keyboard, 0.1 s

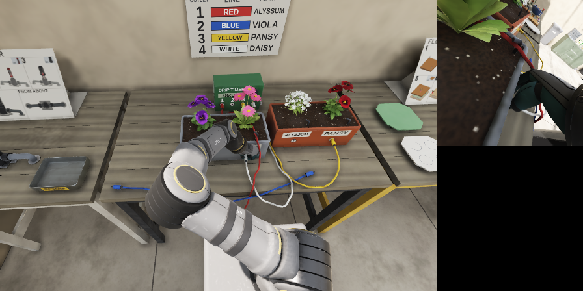R 106 667 441, -9 98 16, 99 11 -6, 9, tips 12 29 105, 20 50 106, 7 51 105. Base. Head -3 53. Camera 1558, 0 80 60, 100 0 0

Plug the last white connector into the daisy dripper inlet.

> x9
